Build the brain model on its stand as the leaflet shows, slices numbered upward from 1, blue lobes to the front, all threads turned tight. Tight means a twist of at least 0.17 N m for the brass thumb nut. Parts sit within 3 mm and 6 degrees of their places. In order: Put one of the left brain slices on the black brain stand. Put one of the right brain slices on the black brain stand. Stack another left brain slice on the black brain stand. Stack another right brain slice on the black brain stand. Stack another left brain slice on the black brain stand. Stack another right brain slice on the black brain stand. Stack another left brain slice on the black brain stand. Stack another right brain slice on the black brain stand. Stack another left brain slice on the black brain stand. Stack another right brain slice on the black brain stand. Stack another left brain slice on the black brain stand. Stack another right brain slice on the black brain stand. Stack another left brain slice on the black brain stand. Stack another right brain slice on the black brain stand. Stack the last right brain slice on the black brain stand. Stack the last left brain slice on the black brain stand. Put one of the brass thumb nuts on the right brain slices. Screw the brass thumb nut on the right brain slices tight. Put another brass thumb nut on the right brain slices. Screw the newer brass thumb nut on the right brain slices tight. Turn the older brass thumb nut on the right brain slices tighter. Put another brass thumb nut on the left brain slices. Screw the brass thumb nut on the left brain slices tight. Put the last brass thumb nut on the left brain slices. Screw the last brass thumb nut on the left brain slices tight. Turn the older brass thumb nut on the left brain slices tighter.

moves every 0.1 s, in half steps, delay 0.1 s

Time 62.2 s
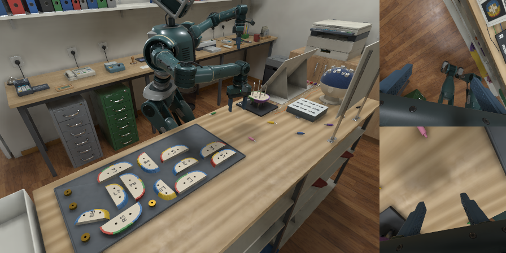C533 R558635490501600500403501476066e496574455 L581590633501600500487500401110e543558695

R431512388500538502500
R431510390500538502500
R433510390500538500500
R433510388498538500500
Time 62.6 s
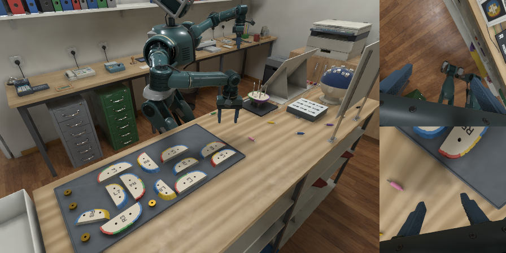C533 R542637466500600500400500506066e473574448 L581590633501600500487500401110e543558695

R431512388498536502500
R431512388500536502500
R433510388500538500500
R433510390498538500500
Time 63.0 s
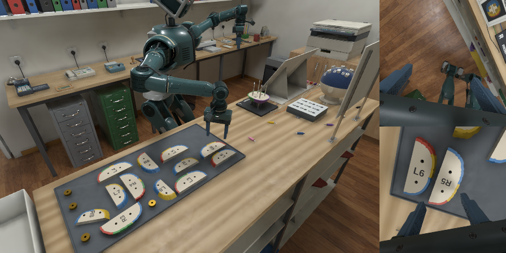C533 R527640441500600501406500534066e455574447 L581590633501600500487500401110e543558695

R433510390498538500500
R431510388498536500500
R431510388498536500500
R435512392500536502500
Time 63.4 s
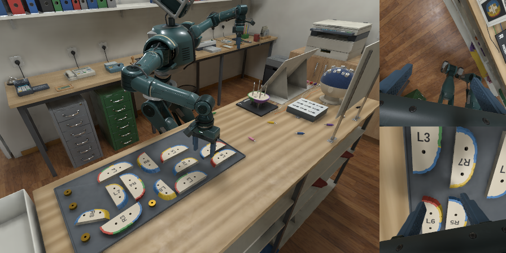C533 R511642416500600500420500560066e446574449 L581590633501600500487500401110e543558695

R441512401500534502500
R452514421498528500500
R469520445498518500500
R481520468498510500500
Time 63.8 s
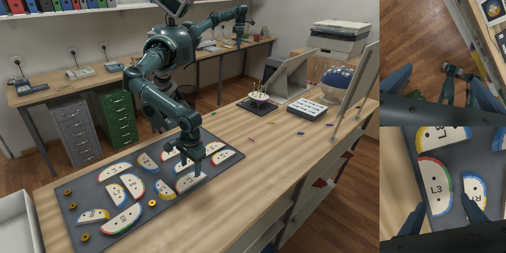C533 R499645396500600500436500577066e447574449 L581590633501600500487500401110e543558695

R494512486
hold
hold
hold
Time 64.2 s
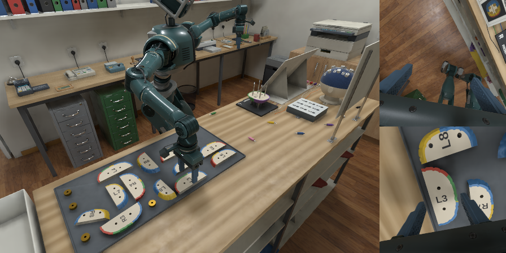C533 R497648393500600500438500579066e449575448 L581590633501600500487500401110e543558695

hold
R502514504
R504528506
R504532506
R500526502500502500500
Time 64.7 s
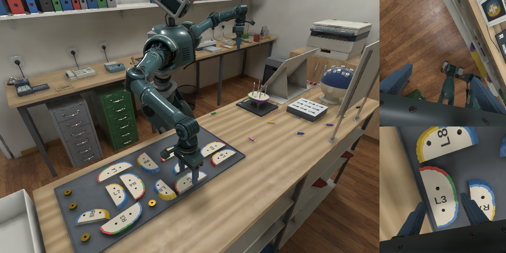C533 R498651394500600500438500579066e450576448 L581590633501600500487500401110e543558695

R500514500
hold
hold
R500500500
R500500500500500500460
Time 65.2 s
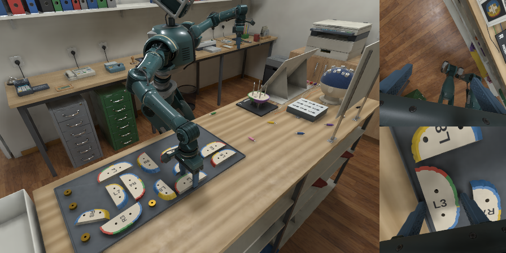C533 R498654394500600500439500579066e451576448 L581590633501600500487500401110e543558695

R500500500500500500460
R500500500500500500460
R500500500500500500490
R500498500500500500490
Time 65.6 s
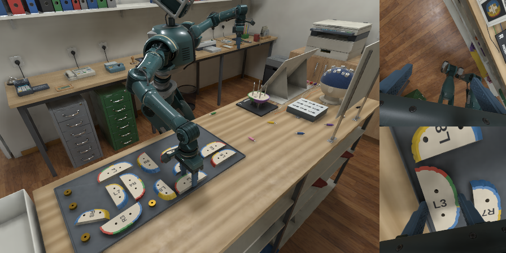C533 R498654394500600500439500579056e451576448 L581590633501600500487500401110e543558695

R502478502500498500490
R506458510500496500500
R525456535500490500500
R544464563500480500500
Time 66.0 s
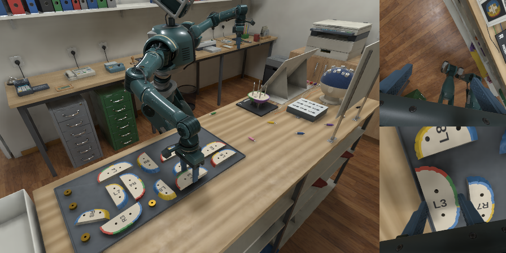C533 R499648396500600500437500578056e449575448 L581590633501600500487500401110e543558695

R558468585502474500500
R565470596502470500500
R569470598500468500500
R571470600500470500500
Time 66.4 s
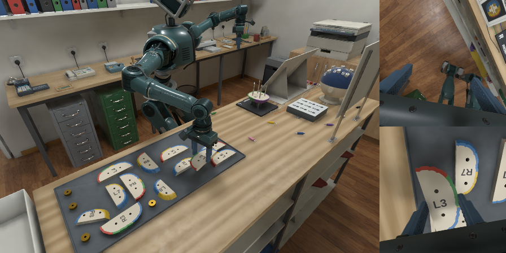C533 R512641415500600499422500563056e446574449 L581590633501600500487500401110e543558695

R569470600502470500500
R569470598502468500500
R569470598502468500500
R569470600502470500500e560496494
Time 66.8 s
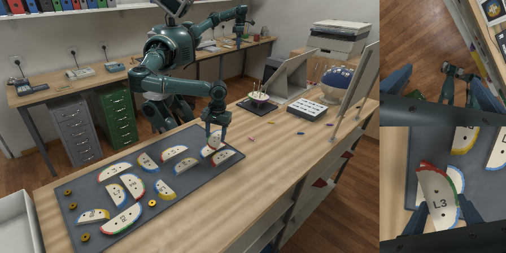C533 R528635437500600499409500542056e452575448 L581590633501600500487500401110e543558695

R569470600500470500500e568492496
R567470598500468500500
R567470598502468500500
R569470598502470500500
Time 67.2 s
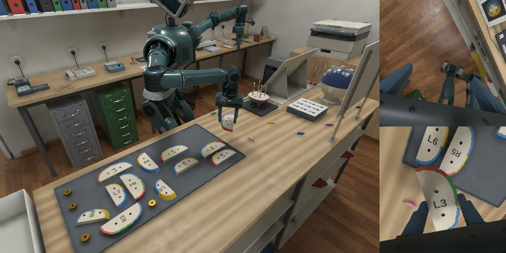C533 R543628459500600499402500519056e467574447 L581590633501600500487500401110e543558695

R569472598500470500500
R569470598500468500500
R569470598500468500500e595486532
R569470600502470498500e595482544
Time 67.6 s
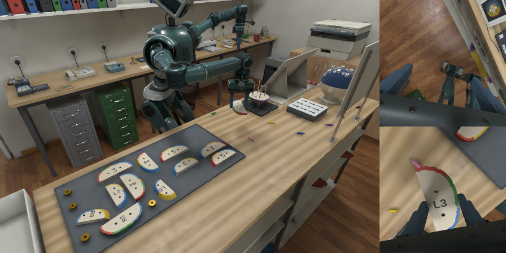C533 R559621481499600499400499495056e488573451 L581590633501600500487500401110e543558695

R569470598502470498500
R567470598500468500500
R567472600500468500500
R567478600500470498500
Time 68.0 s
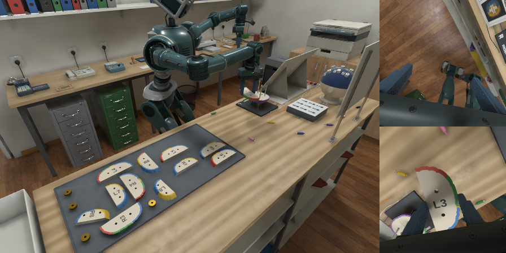C533 R574615503499600500404499471056e509570462 L581590633501600500487500401110e543558695

R567486602500468498500
R563496602500468498500
R554504595500472498500
R546508581500476498500
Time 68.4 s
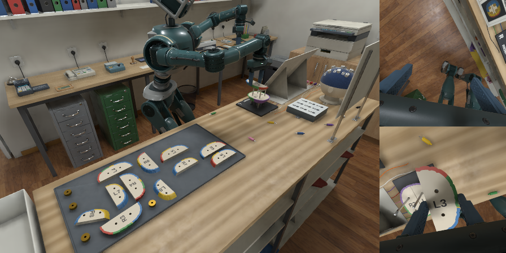C533 R588612526499600499414499449055e526567481 L581590633501600500487500401110e543558695

R536508561500482498500
R523508541500486500500
R513504522
hold
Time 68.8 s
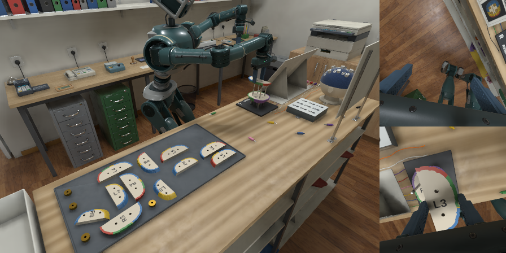C533 R595614538499600499421499438055e534568495 L581590633501600500487500401110e543558695

hold
hold
hold
R500500500502500498500
R500502500506500494500
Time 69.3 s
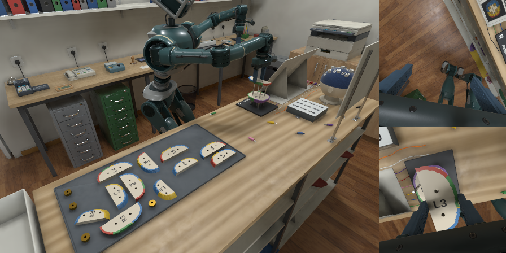C533 R595614539500600499421499438055e535568496 L581590633501600500487500401110e543558695

R502504498508500492500
R502506498
R500510500502500498500
R498512500
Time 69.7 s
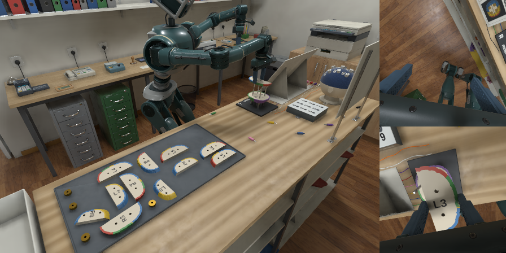C533 R596615538504600503421505438055e533569493 L581590633501600500487500401110e543558695

R500512500
R500510500
R500510500
R500510500
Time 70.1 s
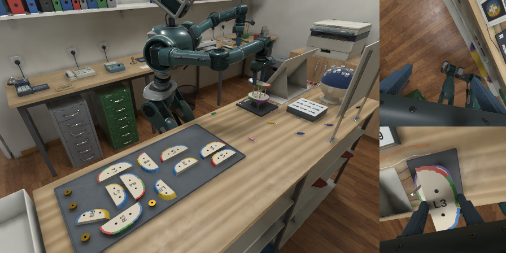C533 R596617538504600504421506438055e533570492 L581590633501600500487500401110e543558695

R500510500
hold
hold
R500500500
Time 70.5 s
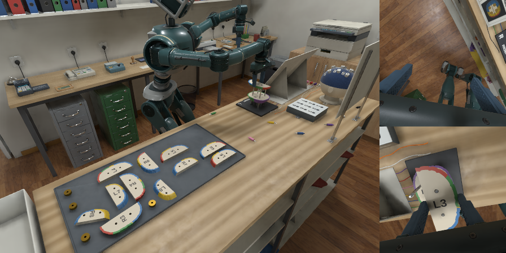C533 R596619538504600504421506438055e533571492 L581590633501600500487500401110e543558695

hold
R500502500
R500516500
R500532500
R500548500
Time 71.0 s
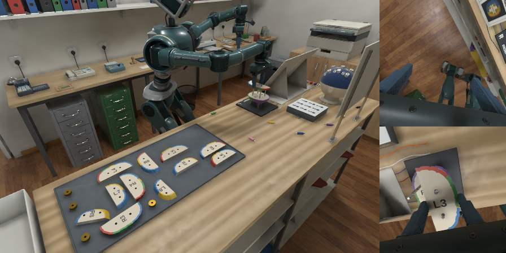C533 R596622538505600503421506438055e533572492 L581590633501600500487500401110e543558695

R498554500
R498550500
R500538500
R500528500
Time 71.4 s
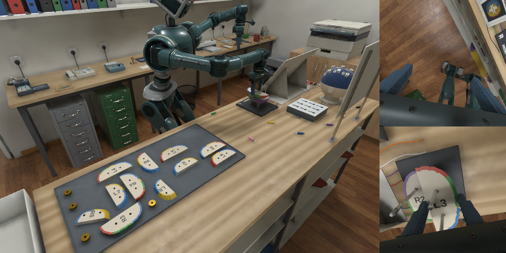C533 R596633538504600503421506438055e533578492 L581590633501600500487500401110e543558695

R500518500
hold
R500502502
hold
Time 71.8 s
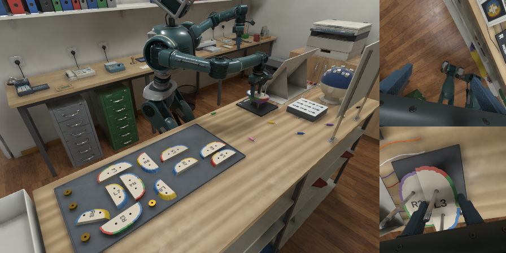C533 R596636538505600503421506438055e533580492 L581590633501600500487500401110e543558695

hold
R500500500500500500510
hold
hold
hold
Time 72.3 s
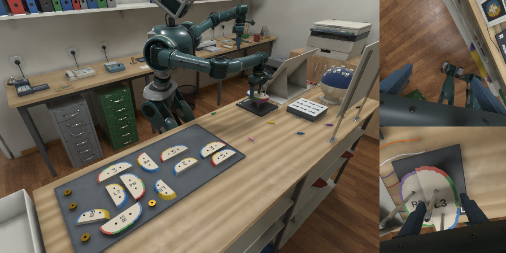C533 R596637538505600503421506438065e533580492 L581590633501600500487500401110e543558695

R498496500
R496478496
R490462490
R461470469
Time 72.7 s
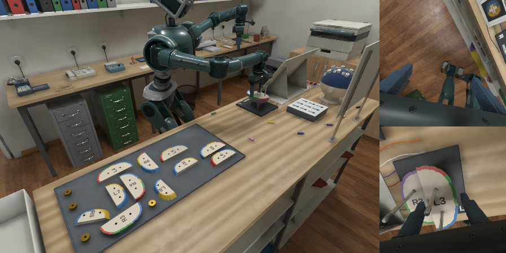C533 R595633538505600503421506438065e532579492 L581590633501600500487500401110e543558695

R433486444500502500500
R420496422502508500500
R418502410500514502500
R419506402500522504500
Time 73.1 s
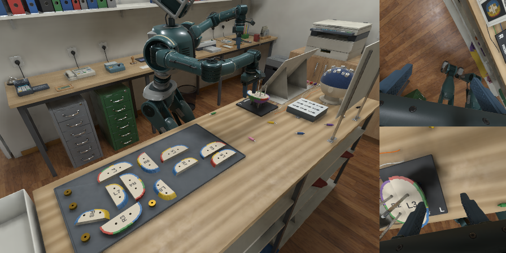C533 R580630524506600503419506442065e523577476 L581590633501600500487500401110e543558695

R425510396500528502500
R429512394500532502500e404498430
R429512394500532504500e402492441
R429510394498530504500
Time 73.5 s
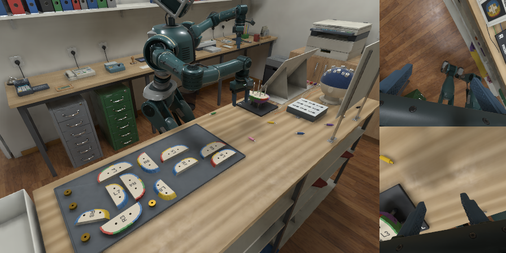C533 R564632502505600502408506461065e503577459 L581590633501600500487500401110e543557695

R429510394498530502500
R431510396500532502500
R431510396500532502500
R431510394498530502500
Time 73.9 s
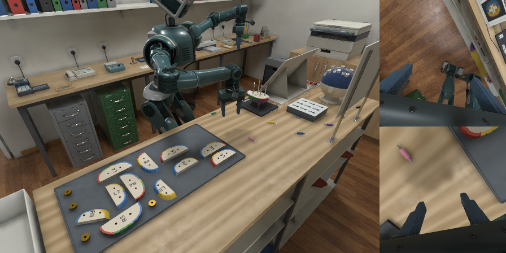C533 R548635478504600501401504484065e480577449 L581590633501600500487500401110e543558695

R431510394498530502500
R431510394500530502500
R431510396500530502500
R431510396500532502500
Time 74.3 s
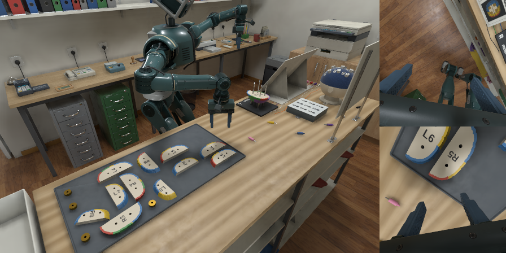C533 R532637455503600500400503507065e458576447 L581590633501600500487500401110e543558695

R431510396500532502500
R431510394498530502500
R431510394498530502500
R429510396500530502500
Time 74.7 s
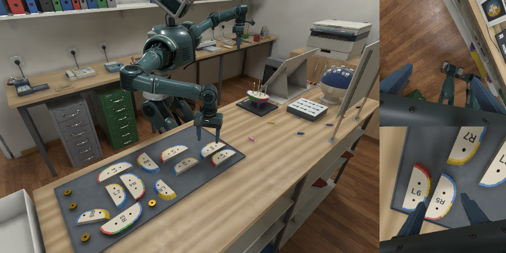C533 R517639431502600499405502531065e444574449 L581590633501600500487500401110e543558695

R431510396500530502500
R431510394500532502500
R431510394500532502500
R431510396498530502500
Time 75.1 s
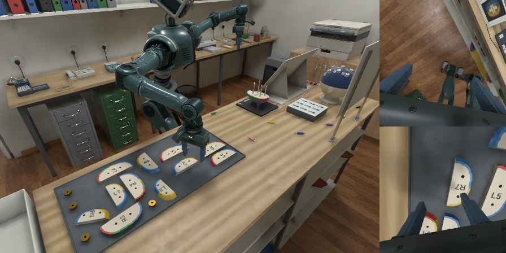C533 R501641408501600500415501553065e440573450 L581590633501600500487500401110e543558695

R433510398498530502500
R440510406500526500500
R448514419500522500500
R462518443498516502500
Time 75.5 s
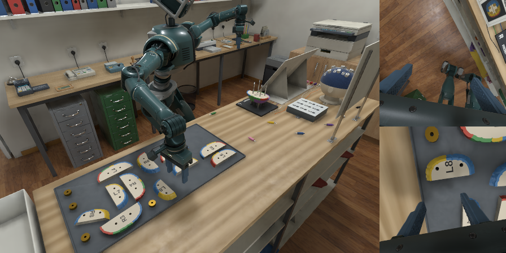C533 R486643386501600501428500570065e445574449 L581590633501600500487500401110e543558695

R479522465498510502500e538508493
R492516484
R500502494498502500500
hold
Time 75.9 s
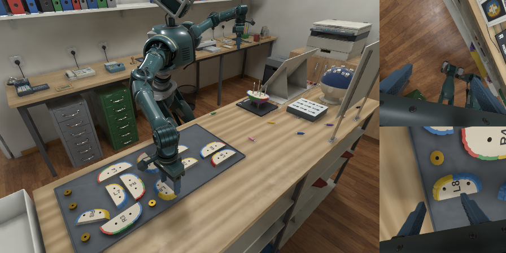C533 R482647380500600500433500574065e453577448 L581590633501600500487500401110e543558695

R500500500
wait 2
R500502500
hold
R502502500
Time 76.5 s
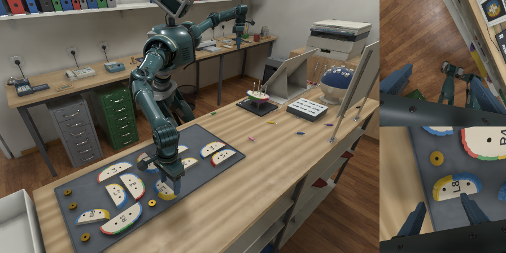C533 R482647380500600500433500575065e453577448 L581590633501600500487500401110e543558695

hold
hold
hold
B499498500
B496494500
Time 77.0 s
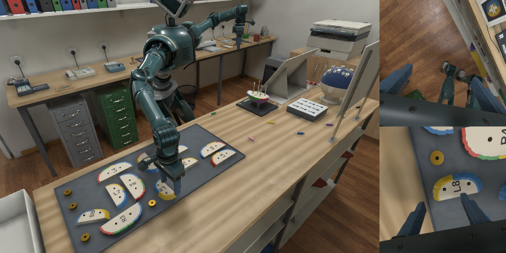C533 R482647380500600500433500575065e453577448 L581590633501600500487500401110e543558695

B491487500
B487481500
B484476500
B481472499
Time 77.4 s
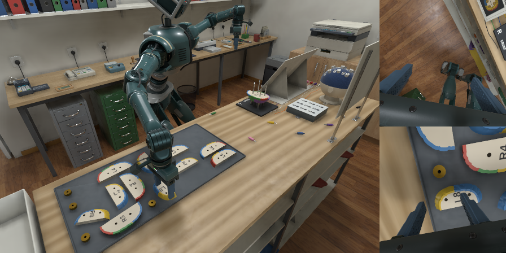C533 R476647375500600500433500575065e449577444 L575590628501600500487500401110e538558691

B479468499
B478466500
B478466500
B478468499
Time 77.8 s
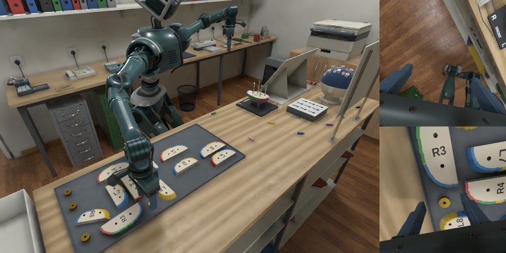C533 R462647364500600500433500575065e436577434 L562590617501600500487500401110e526558680

B479470499
B482474500
B486478500
B489484500
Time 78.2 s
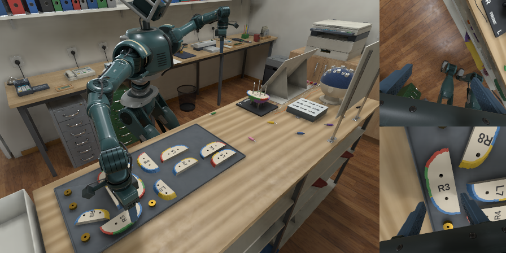C533 R449647355500600500434500575065e422577424 L550590608501600500487500401110e513558670

B493490500
hold
hold
hold
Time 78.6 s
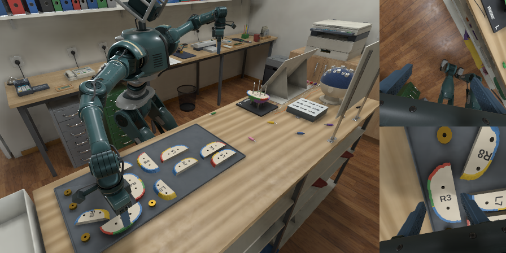C533 R446647352500600500434500575065e418577420 L546590605501600500487500401110e508558667

hold
hold
hold
hold
R502516502
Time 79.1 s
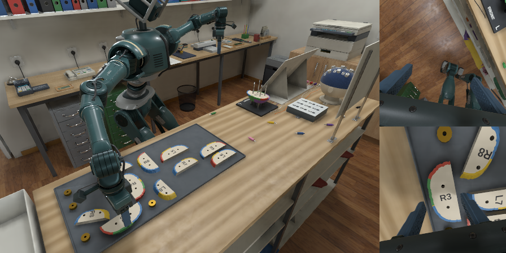C533 R446647352500600500434500575065e418577420 L546590605501600500487500401110e509558667

R504532504
R504534504
R500528502
R500516500
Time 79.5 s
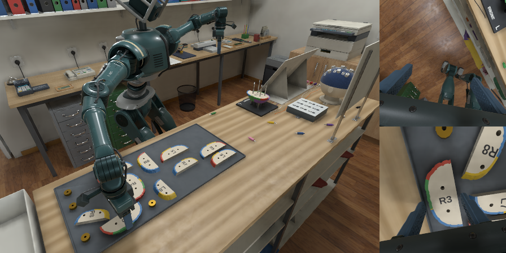C533 R447653352500600500434500575065e419578420 L546590605501600500487500401110e509558667

hold
R500500500
hold
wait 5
R500498500500500500460
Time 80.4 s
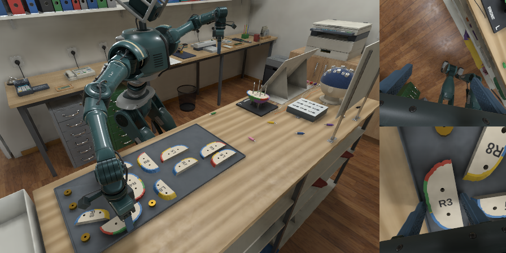C533 R447655353500600500434500575065e420579420 L546590605501600500487500401110e509558667

R500498500500500500460
R500500500500500500460
R500500500500500500460
R500500500500500500490
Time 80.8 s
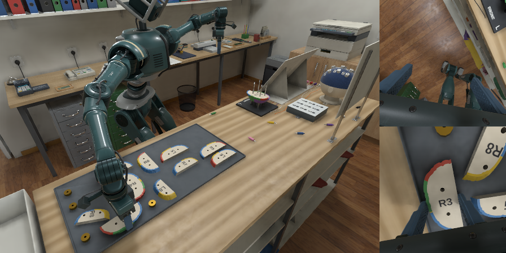C533 R447654353500600500434500575056e420579420 L546590605501600500487500401110e509558667

R500500500500500500490
R502488502500500500490
R504468504
R517456522500494500500
R537462551500486500500
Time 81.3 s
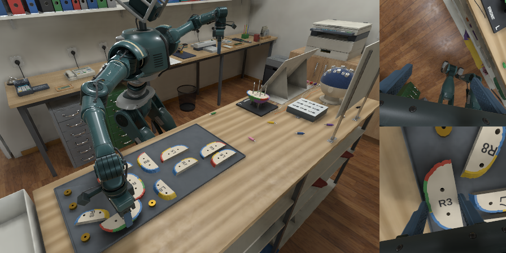C533 R447650354500600500433500574056e418578420 L546590605501600500487500401110e509558667

R556470575500480500500
R566472590502478500500
R575472598502476500500
R575474602502474500500
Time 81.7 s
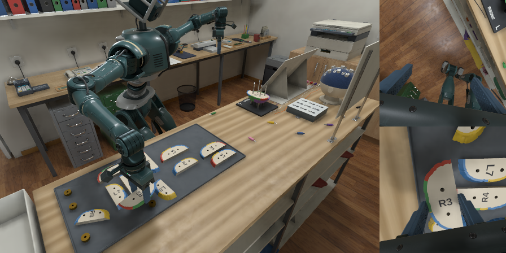C533 R460643371500600499423500563056e408574422 L546590605501600500487500401110e509558667

R575474602502472500500
R575474602502474498500
R577474602502474498500
R575474602502474500500
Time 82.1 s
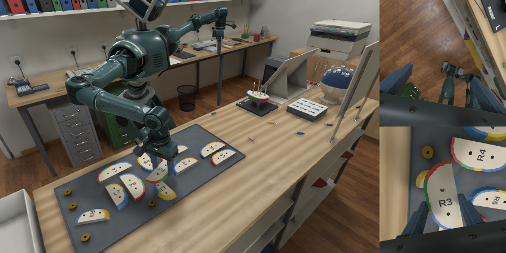C533 R477637393500600499411501546056e407573422 L546590605501600500487500401110e509558667

R575472600502474500500
R575472600502474500500
R575474602502474500500e568500490
R575474600500474500500e578496494
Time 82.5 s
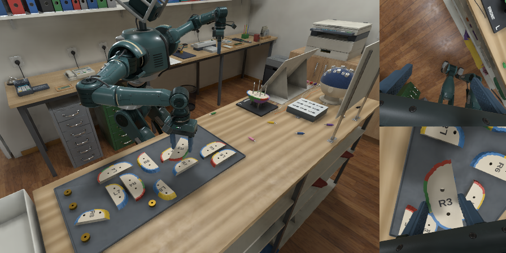C533 R494631415500600500404500527056e417574420 L546590605501600500487500401110e509558667

R575474600500474500500e582494498
R573474600502474500500
R575472600502474500500
R575474600500474500500
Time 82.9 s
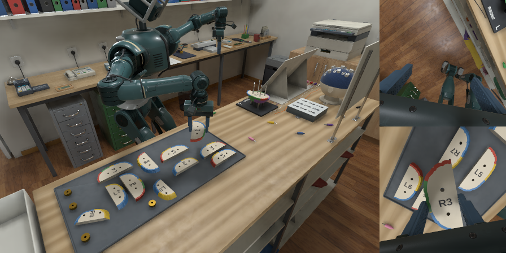C533 R511625437500600500400500508056e435573420 L546590605501600500487500401110e509558667

R575474600500474500500
R573472600500474500500
R575472598502474500500
R575474598502474498500
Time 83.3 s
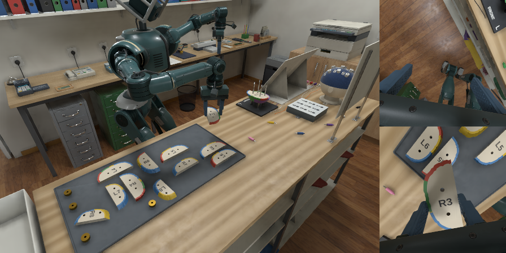C533 R527619460499600500401499487056e458572426 L546590605501600500487500401110e509558667

R575474600500474498500e592478562
R575474600500474498500e588478570
R575476600500474500500
R575482600500474500500
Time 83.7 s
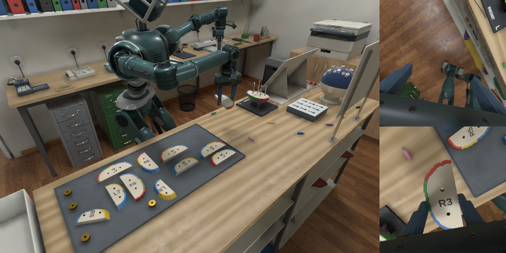C533 R544613482500600500405500467056e479569440 L546590605501600500487500401110e509558667

R575490600500474498500
R577498600500474498500
R573504596500476498500
R566508586500478498500
